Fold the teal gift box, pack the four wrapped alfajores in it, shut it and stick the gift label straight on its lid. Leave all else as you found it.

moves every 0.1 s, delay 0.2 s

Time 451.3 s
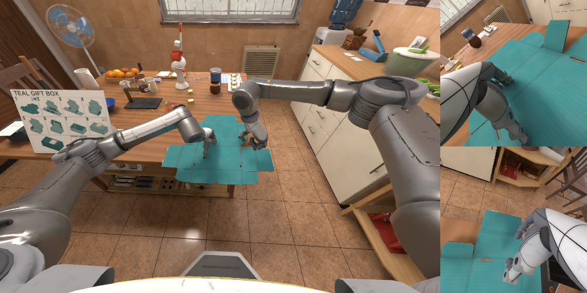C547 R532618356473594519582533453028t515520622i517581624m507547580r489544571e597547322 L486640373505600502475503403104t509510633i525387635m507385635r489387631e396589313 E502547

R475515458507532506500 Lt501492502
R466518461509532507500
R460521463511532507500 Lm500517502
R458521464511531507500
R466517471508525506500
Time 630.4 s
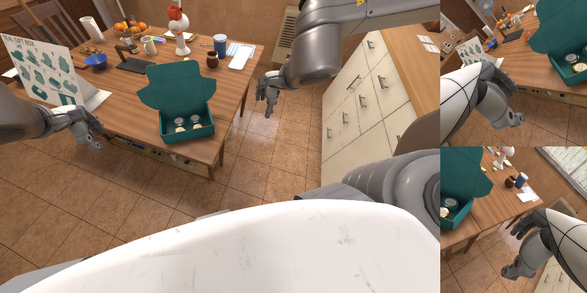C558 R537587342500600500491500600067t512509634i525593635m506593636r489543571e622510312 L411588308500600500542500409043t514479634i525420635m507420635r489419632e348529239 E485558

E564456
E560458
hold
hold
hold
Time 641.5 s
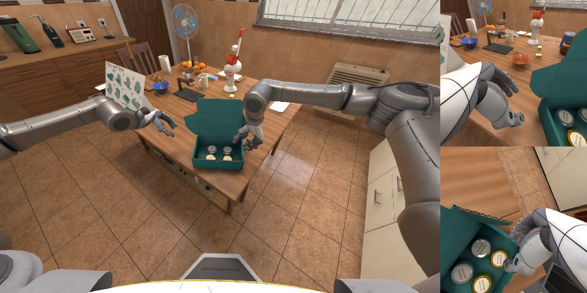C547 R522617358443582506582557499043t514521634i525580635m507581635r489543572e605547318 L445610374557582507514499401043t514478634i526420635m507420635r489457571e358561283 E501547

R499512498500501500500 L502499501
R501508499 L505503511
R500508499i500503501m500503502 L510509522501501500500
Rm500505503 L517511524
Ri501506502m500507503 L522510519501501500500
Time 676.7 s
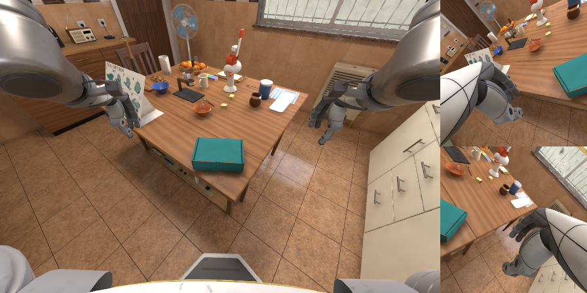C547 R567567323500600499520501598053t513516634i525586636m507585635r489543571e643515265 L437568326500600500515500401023t515469634i525430636m507430635r489457571e357532279 E501547

hold
hold
L500499498 B501503500
B503507500
B506513500
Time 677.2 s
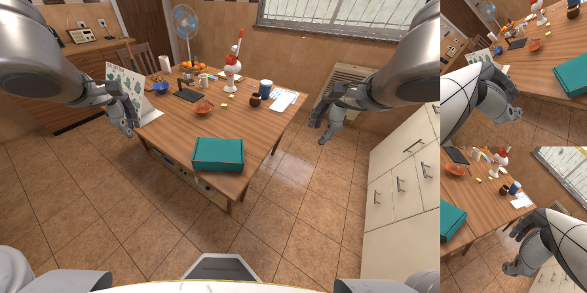C547 R567567323500600500520500598053t513516634i525586636m507585635r489543571e643515265 L437567326500600500514500401023t515469634i525430636m507430635r489457571e357532280 E501547

B509518500
B511524499
B513529499
B515534499
B517538499
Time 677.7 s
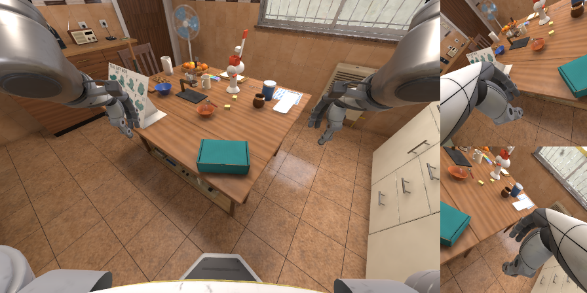C547 R567567323500600500520500598053t513516634i525586636m507585635r489543571e643515266 L437567326500600500515500401023t515469634i525430636m507430635r489457571e357532280 E501547

B519542499
B521547499
B523551499
B524554499
B526558499
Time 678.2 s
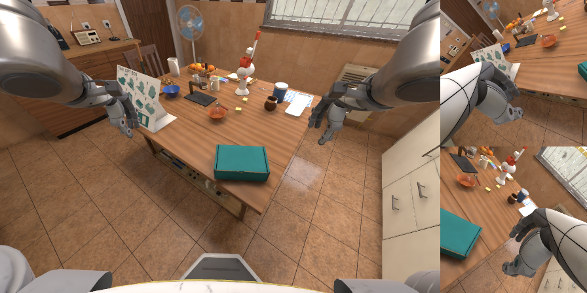C547 R567567323500600500520500598053t513516634i525586636m507585635r489543571e643515266 L437567326500600501515501401023t515469634i525430636m507430635r489457571e357532280 E501547

B527561499
B528562499
B529564499
B530566498
B530567498
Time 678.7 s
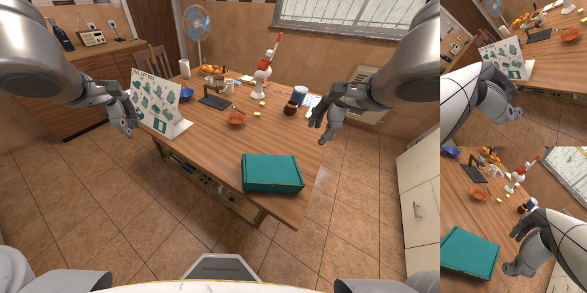C547 R567567323500600500520500598053t513516634i525586636m507585635r489543571e643515265 L437567326500600500514500401023t515469634i525430636m507430635r489457571e357532280 E501547

B530568499
B531568499
B531568499
B530567498
B529565498
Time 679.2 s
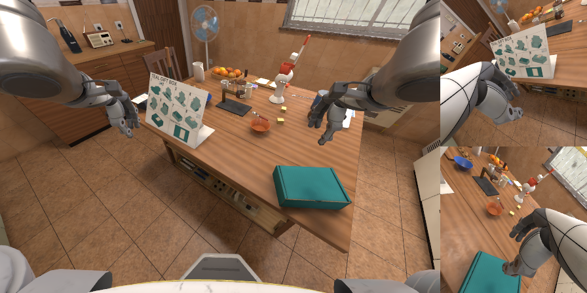C547 R567567323500600500520500598053t513516634i525586636m507585635r489543571e643515265 L437567326500600501514500401023t515469634i525430636m507430635r489457571e357532280 E501547

B529564499
B528563499
B527560499
B526557499
B524554499
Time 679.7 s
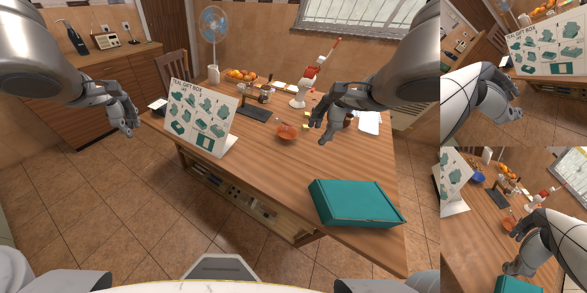C547 R567567323500600500520500598053t513516634i525586636m507585635r489543571e643515265 L437567326500600501514500401023t515469634i525430636m507430635r489457571e357532279 E501547

B523551499
R501499498 B521546499
B519542499
B517538499
B515534499
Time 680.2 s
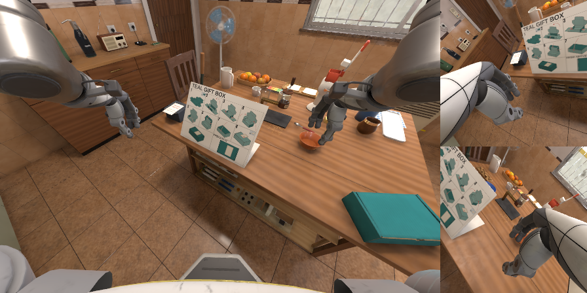C547 R567567323500600500520500598053t513516634i525586636m507585635r489543571e642515266 L437567326500600500514500401023t515469634i525430636m507430635r489457571e355532281 E501547

B513529499
B511523500
B508518500
B505513500
B503507499
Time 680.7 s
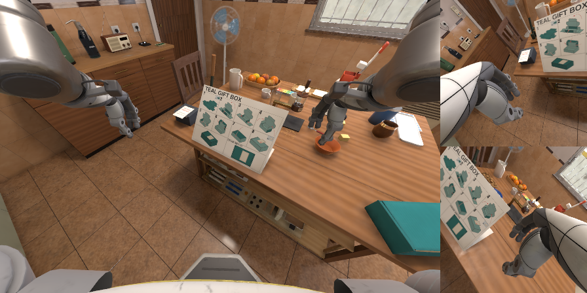C547 R567567323500600500520500598053t513516634i525586636m507585635r489543571e644515265 L437568326500600500514500401023t515469634i525430636m507430635r489457571e358532279 E501547

hold
hold
hold
hold
hold
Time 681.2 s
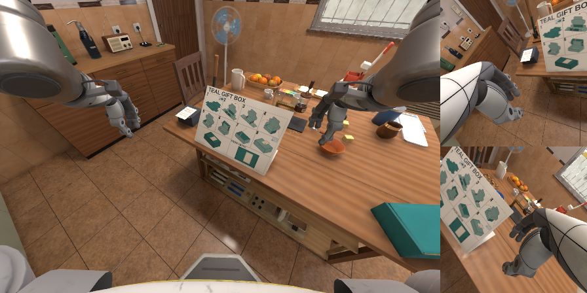C547 R567567323500600500520500598053t513516634i525586636m507585635r489543571e643515265 L437567326500600501514500401023t515469634i525430636m507430635r489457571e357532280 E501547

E505495
E522477
E544455
E556442
E547450
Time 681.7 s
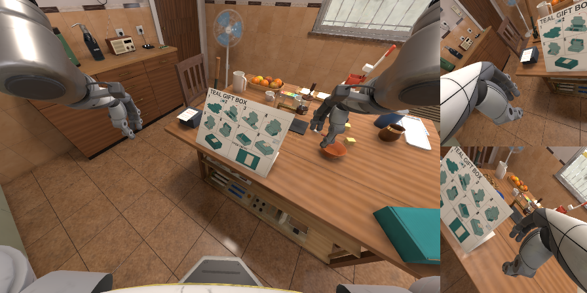C546 R569568321500600500522500597053t513516634i525586636m507585635r489543571e644515261 L440568327500600500512500401023t515469634i525430636m507430635r489457571e359532283 E503545

hold
hold
hold
hold
hold
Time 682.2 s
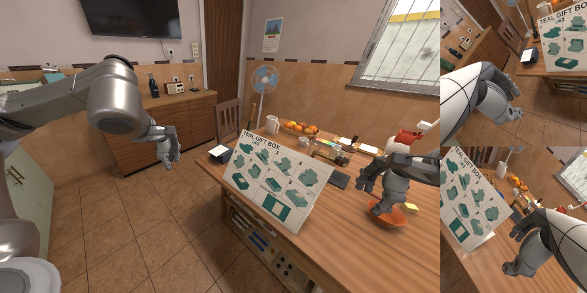C533 R588573302500600500542500591053t513516634i525586636m507585635r489543571e648521229 L462574336500600500491500400023t515469634i525430636m507430635r489457571e374538309 E515533

hold
L503502500499500497500
L520516509492498484500
L537531518486495471500
L542539525483492465500
L540540528482490463500
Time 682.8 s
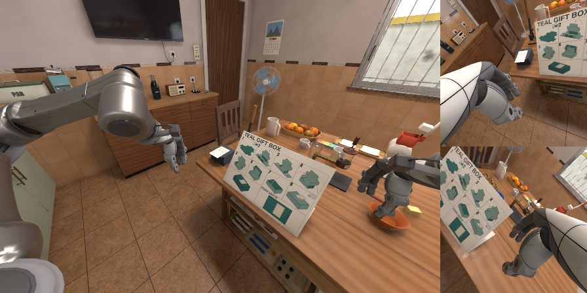C532 R588573302500600500542500591053t513516634i525586636m507585635r489543571e648521228 L469578339516598493492494400023t515469634i525430636m507430635r489457571e373541310 E515532

L531538532482484464500
L521535537482477468500
L512532543481471471500
L505531548479468474500
L500530550478467476500
